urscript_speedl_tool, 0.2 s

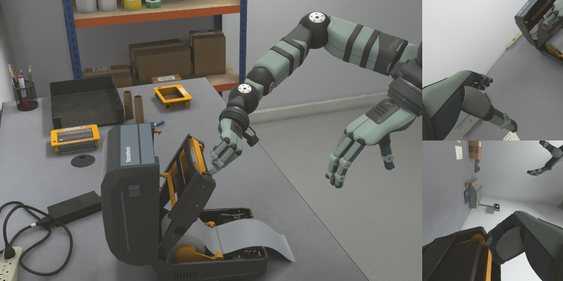R -8 555 874, -66 61 -45, 33 -31 -89, 0, tips 18 37 67, 14 41 105, 5 36 63, -8 33 56. L 224 413 653, 0 100 0, 96 0 29, 81, tips 13 10 103, 18 -89 104, 3 -89 105, -11 -90 102. Camera 844, -1 48 88, 100 1 0

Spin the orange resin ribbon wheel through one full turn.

speedl(in_tool([0.023, -0.002, -0.007, 0.00, 0.00, 0.00]), a=5) # right
rq_move(255) # right
set_thumb([0.000, 0.000, 0.000]) # right
set_index([0.000, 0.000, 0.000]) # right
set_middle([0.000, 0.000, 0.000]) # right
set_ring([0.000, 0.000, 0.000]) # right
speedl(in_tool([0.000, 0.000, 0.000, 0.00, 0.00, 0.00]), a=5) # left
rq_move(0) # left
set_thumb([0.000, 0.000, 0.000]) # left
set_index([0.000, 0.000, 0.000]) # left
set_middle([0.000, 0.000, 0.000]) # left
set_ring([0.000, 0.000, 0.000]) # left
